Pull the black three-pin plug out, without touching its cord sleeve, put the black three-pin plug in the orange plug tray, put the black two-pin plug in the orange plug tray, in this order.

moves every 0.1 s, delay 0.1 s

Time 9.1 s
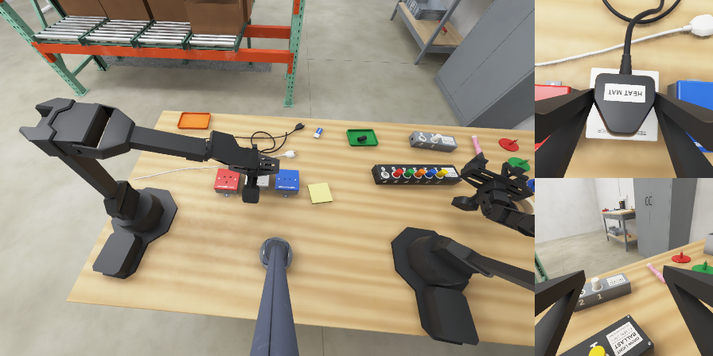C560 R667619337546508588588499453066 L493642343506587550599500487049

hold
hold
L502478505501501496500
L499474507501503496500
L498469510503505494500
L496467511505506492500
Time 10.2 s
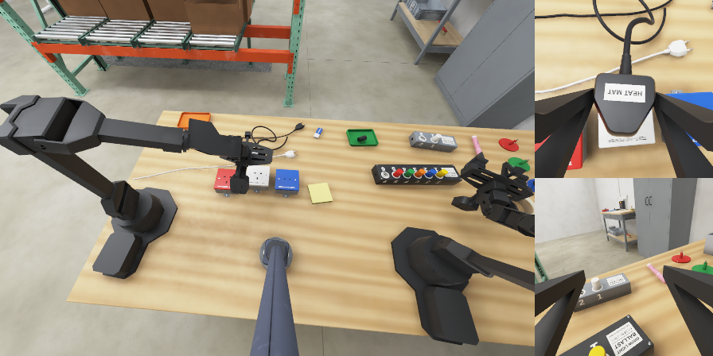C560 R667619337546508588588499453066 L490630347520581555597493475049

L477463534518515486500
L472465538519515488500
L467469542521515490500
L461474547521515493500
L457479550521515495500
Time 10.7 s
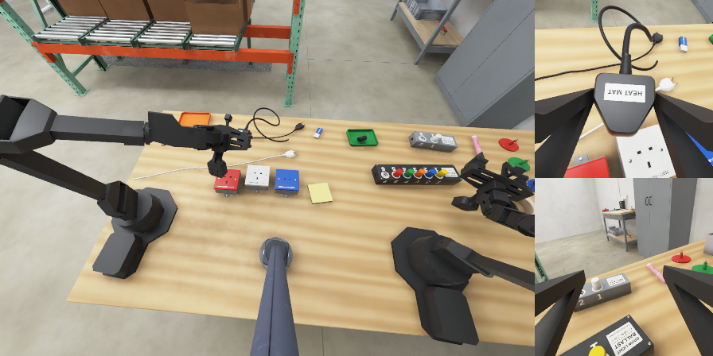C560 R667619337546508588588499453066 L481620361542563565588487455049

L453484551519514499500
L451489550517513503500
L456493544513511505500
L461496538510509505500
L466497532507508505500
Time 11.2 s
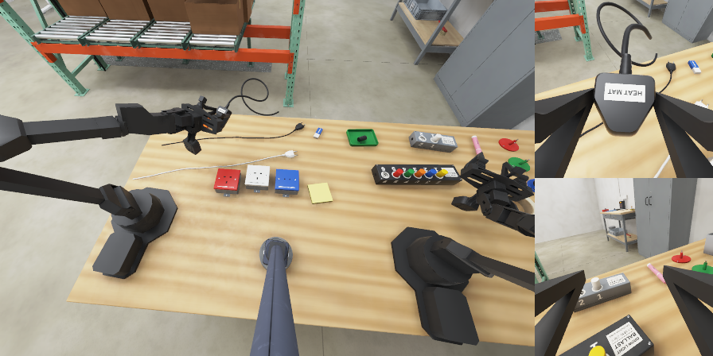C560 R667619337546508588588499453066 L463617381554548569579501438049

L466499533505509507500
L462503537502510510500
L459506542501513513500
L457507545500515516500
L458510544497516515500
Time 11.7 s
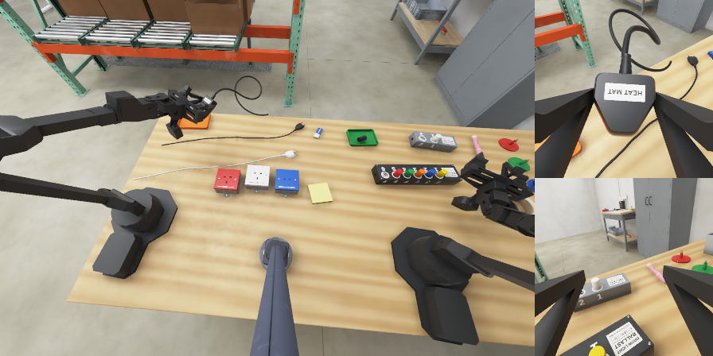C560 R667619337546508588588499453066 L448619395557551565570511429049

L461513540494517515500
L465516536493517514500
L469519532492517514500
L474521528492517513500
L478523524491517512500
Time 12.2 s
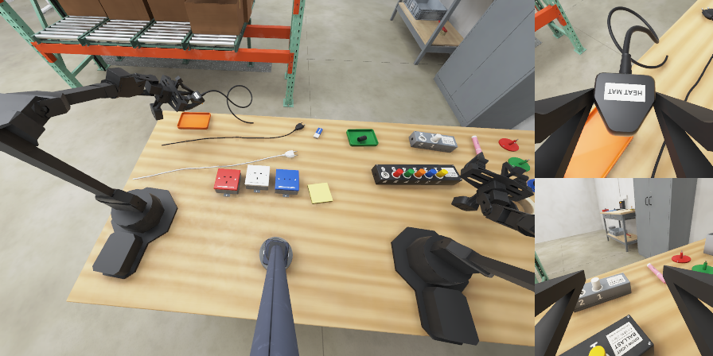C560 R667619337546508588588499453066 L433627410557568546549516414049

L482524520491517511500
L485524517490517511500
L487523514490517511500
L489521512491516510500
L491519511493513508500
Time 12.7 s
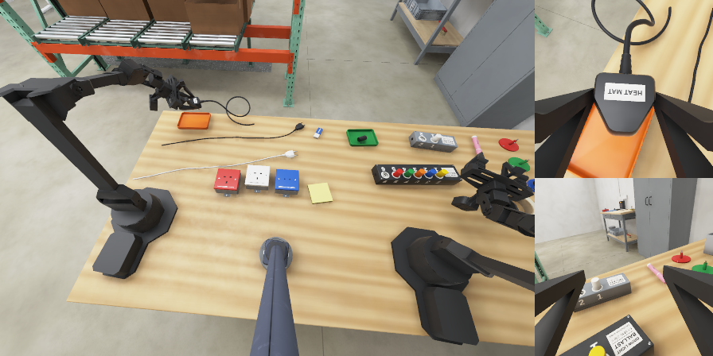C560 R667619337546508588588499453066 L425640417553582521525508404049

L493518511497510505500
L495512510500507503500
L497505508501504501500
hold
hold
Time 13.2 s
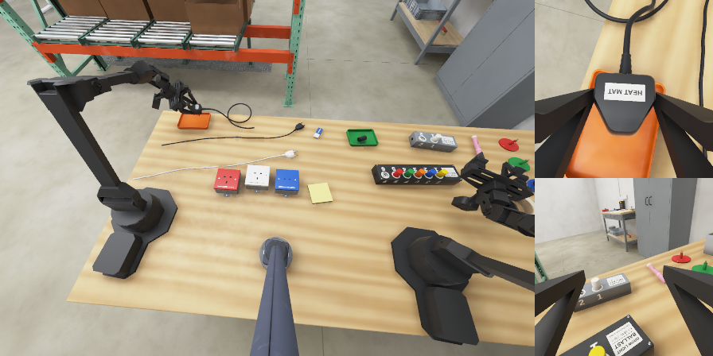C560 R667619337546508588588499453066 L423649419548587507511501401049

hold
L499499504501503500500
L499505504499506500500
L499513503497507500500
L499516504497507499500
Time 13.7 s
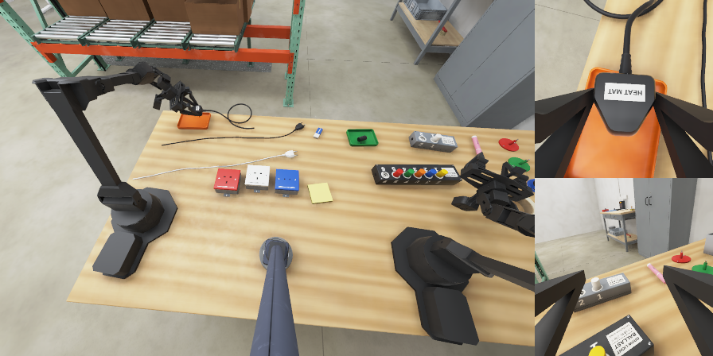C560 R667619337546508588588499453066 L423651419548587503507499400049

L500516504498505499500
L500514505
L500509505
L500505506502501500500
L500501506
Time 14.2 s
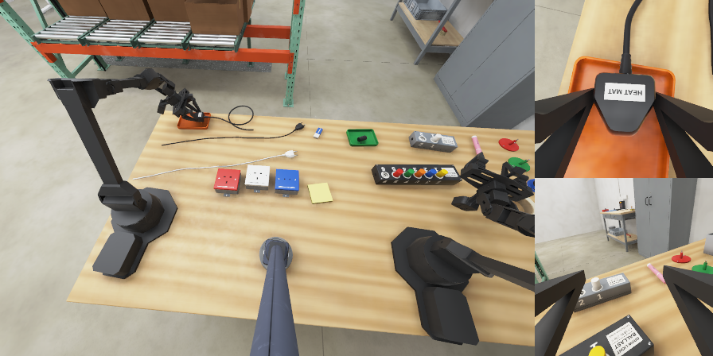C560 R667619337546508588588499453066 L423659419549587496502495400049

hold
hold
hold
L499500504502501500517
hold
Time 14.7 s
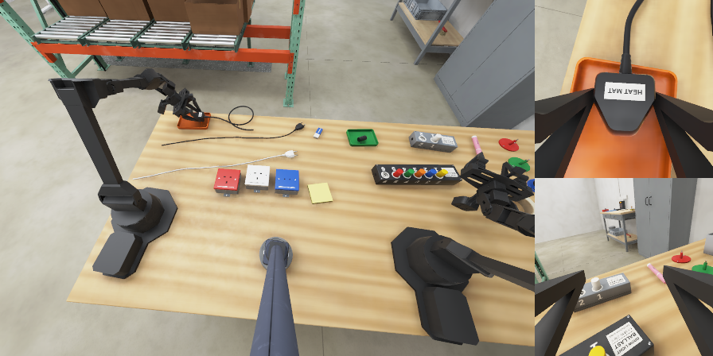C560 R667619337546508588588499453066 L423659419549587496502495400049

hold
hold
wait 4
L499490504502499500500
L498484504
L498474504
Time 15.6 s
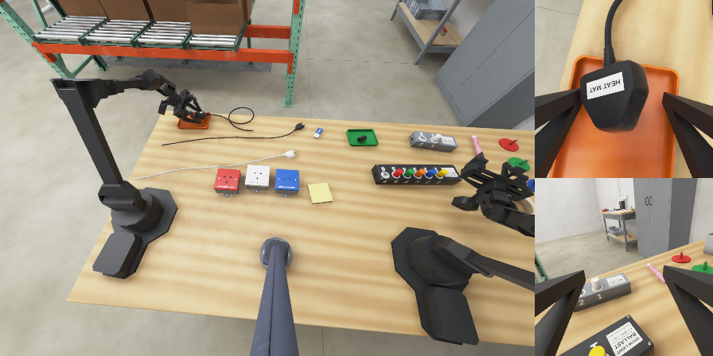C560 R667619337546508588588499453066 L423660419549587496501495400066

L497463504503498499500
L499452506507497497500
L501446507510495495500
L507445506514493491500
L514449502516491488500
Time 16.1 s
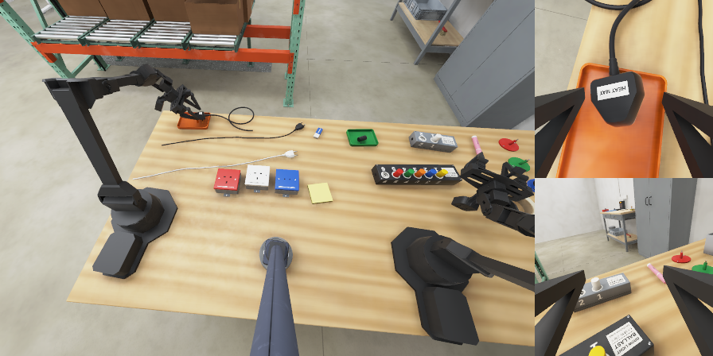C560 R667619337546508588588499453066 L423653419550586498504496400066

L526453501518490485500
L539458500519489484500
L555466497518489483500
L568474493517489483500
L573480492515489484500
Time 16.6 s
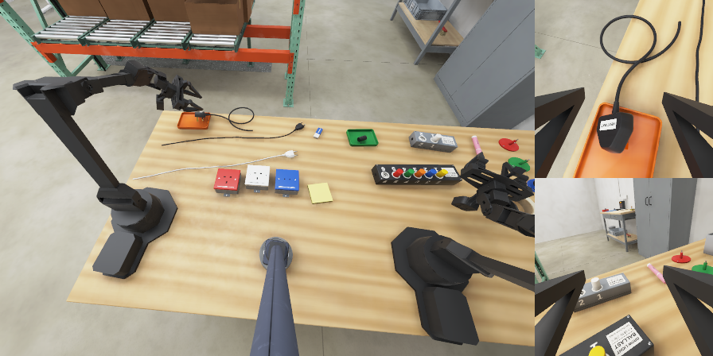C560 R667619337546508588588499453066 L433640419564574521518513402066

L573483492513488486500
L572485492512487489500
L572486491510486492500
L571486490509486494500
L571486490507486495500
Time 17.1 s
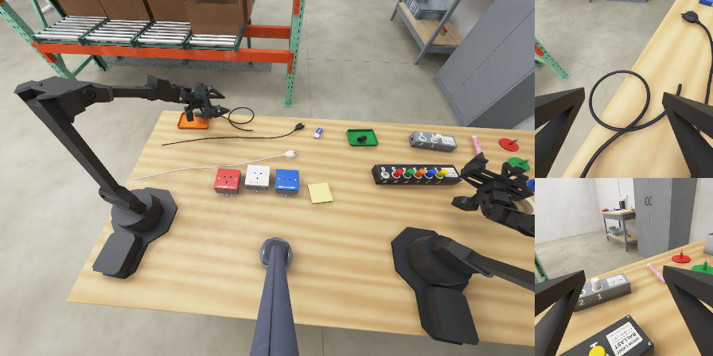C560 R667619337546508588588499453066 L462639415570558542534524409066

L569489490504486497500
L569494491501486498500
L570494493499486498500
L571495493498487498500
L570494494496487498500
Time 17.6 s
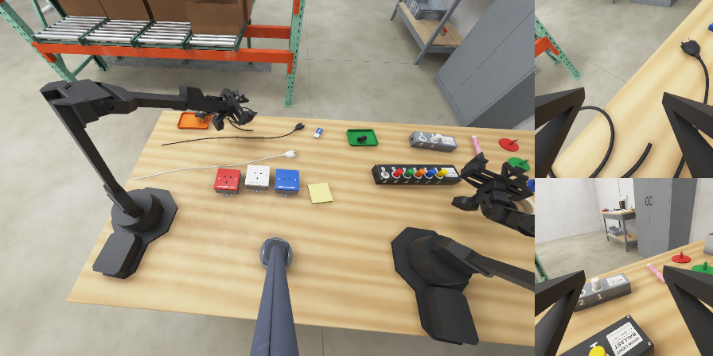C560 R667619337546508588588499453066 L490638410562554556550527418066

L568495494493488499500
L566498492490489499500
L565501491485489496500
L562508492484490496500
L556515495483491497500
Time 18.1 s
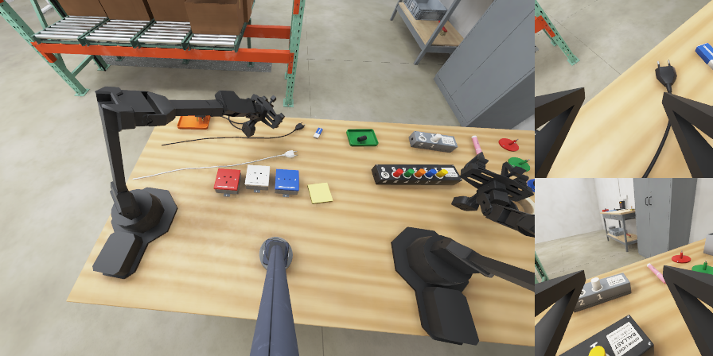C560 R667619337546508588588499453066 L516640407552561560563520425066

L543522500483492498500
L531524503484494499500
L520521506488495498500
L513517508493496498500
L507508508
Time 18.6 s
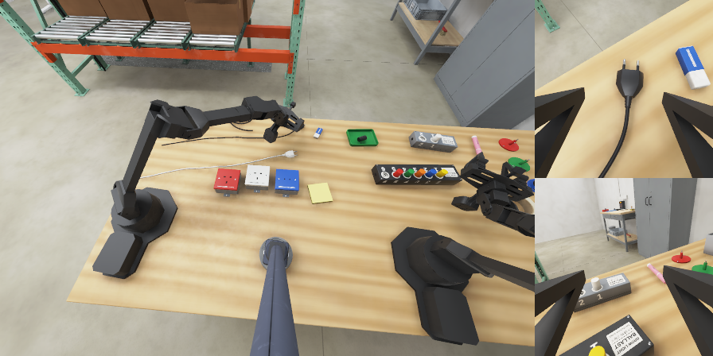C560 R667619337546508588588499453066 L532652406546574549570504428066

hold
L503491506501498497500
L503488505
hold
hold
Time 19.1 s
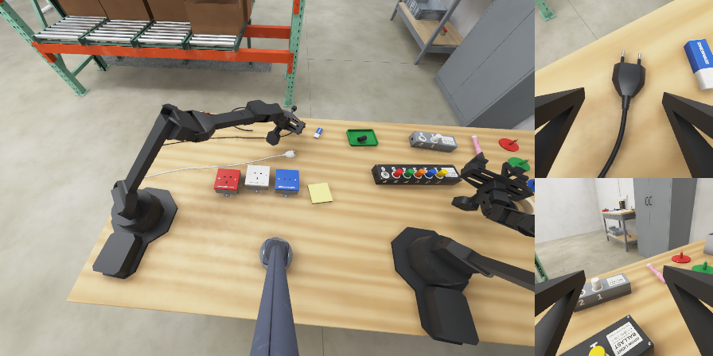C560 R667619337547508588588499453066 L533657407545575547572501430066

L508489508503502497500
L514491512503503497500
L517493515504505496500
L517496515503504496500
L513498513503503497500
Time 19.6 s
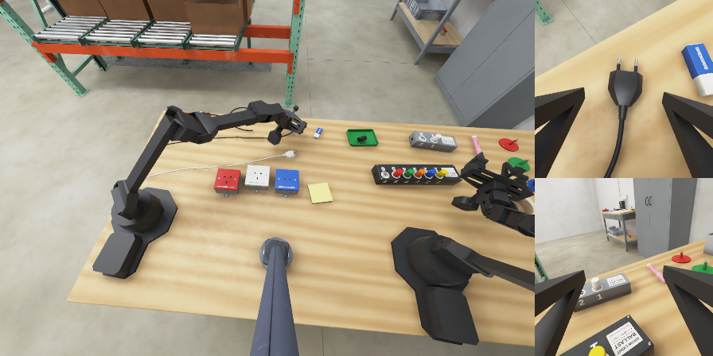C560 R667619337546508588588499453066 L536658408547574547569502428066

L510499511502502497500
L507499507
L505497505
hold
L504489505
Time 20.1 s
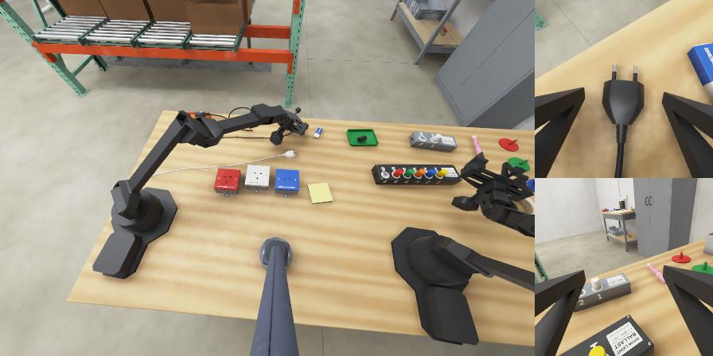C560 R667619337547508588588499453066 L539663411549574546567502426066

hold
hold
L503488504502500497460
L503488504502500497460
L503488504502500497460
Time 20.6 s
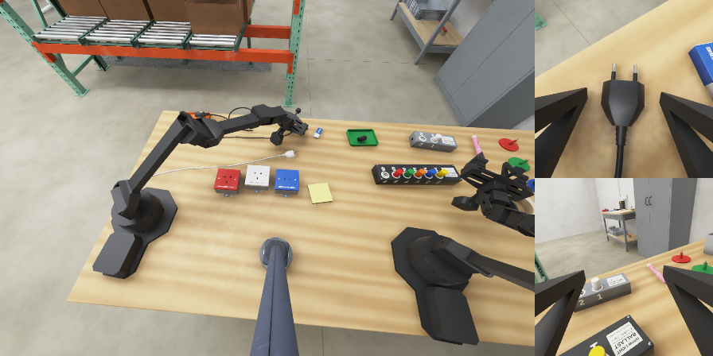C560 R667619337547508588588499453066 L539663411550573546567502426057

L502489504501500498460
L502489504501499498460
L502489504501499498465
hold
hold
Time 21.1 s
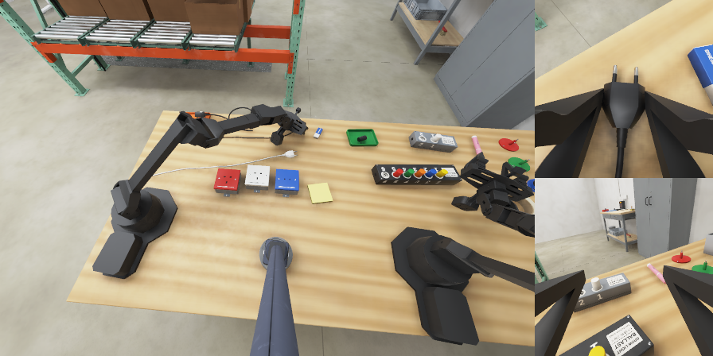C560 R667619337547508588588499453066 L539663411550573546567501426034

L500484503503499497500
L498478503504499496500
L495468504505498495500
L492457505507497494500
L489442506509495491500
L488426507512494489500
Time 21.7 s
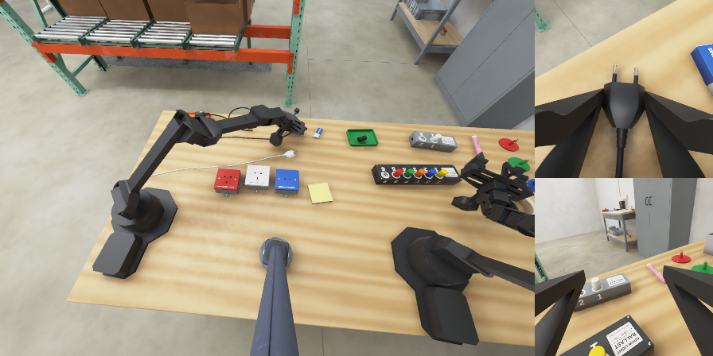C560 R667619337547508588588499453066 L537663411550572549569502427034

L486415507514494487500
L483410506515494487500
L479409504516493487500
L474409502516493487500
L467412500515492488500
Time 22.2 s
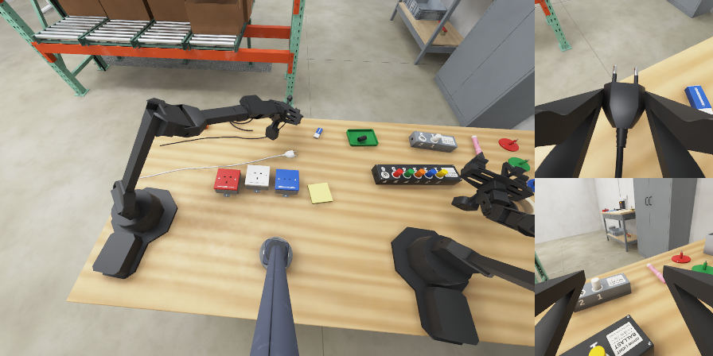C560 R667619337547508588588499453066 L530643413552559563577501436034

L460417498514492490500
L450426497512491492500
L439436497510489494500
L430448498507488495500
L424459498505487497500
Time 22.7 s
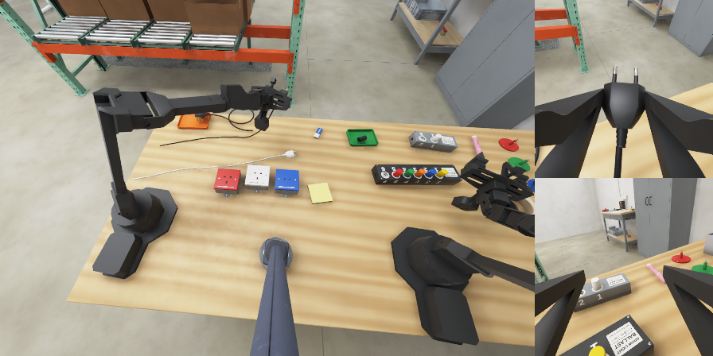C560 R667619337547508588588499453066 L514620412548544576585499447034

L422469497503488498500
L422477495501488499500
L424483493499488499500
L425487493498488500500
L425490493497488500500
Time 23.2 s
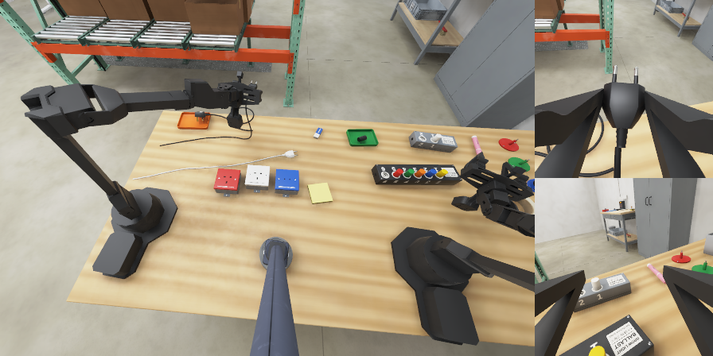C560 R667619337547508588588499453066 L485614410535543583592498462034

L424492494497489500500
L422493495497488499500
L422495495497488499500
L424497493496488499500
L425500492496489499500
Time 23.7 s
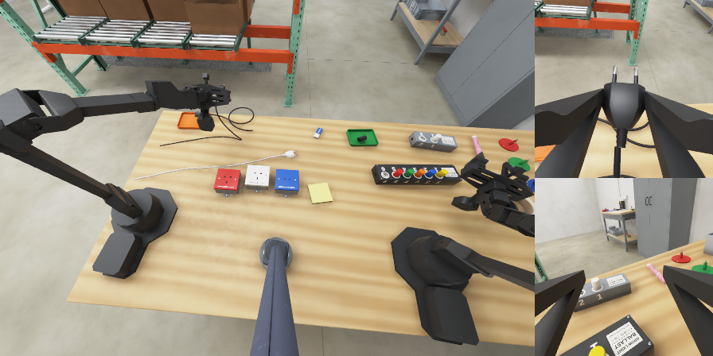C560 R667619337547508588588499453066 L455615408520550584597499477034

L427504494495488499500
L428510498494488499500
L432518503492487499500
L437526508490487498500
L446535514488487498500
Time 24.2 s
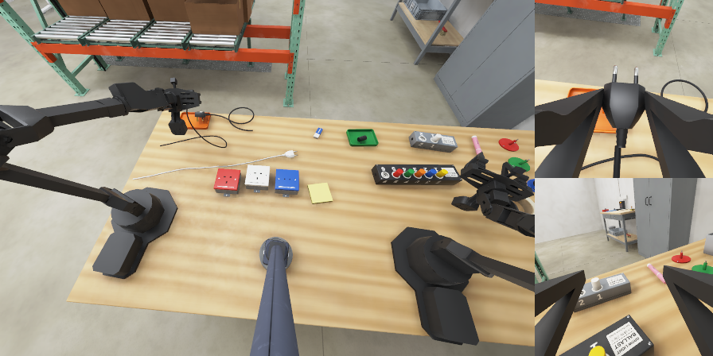C560 R667619337547508588588499453066 L426621407505558581600500493034

L455546520486487498500
L467551524486488498500
L478546528488490498500
L487538527490492498500
L492528523493495498500
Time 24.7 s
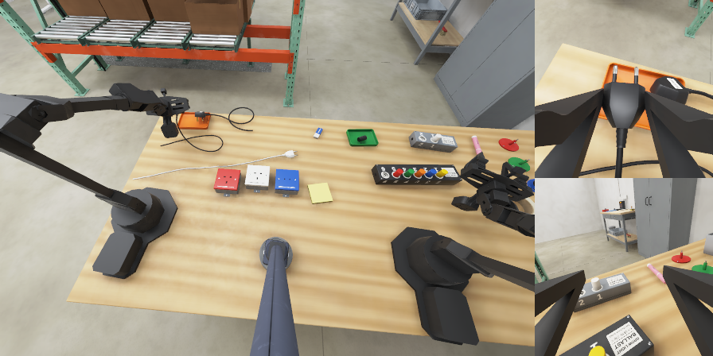C560 R667619337547508588588499453066 L408640413493573568599500511034

L495515516496496498500
hold
L499497508
hold
L500495506502500500500
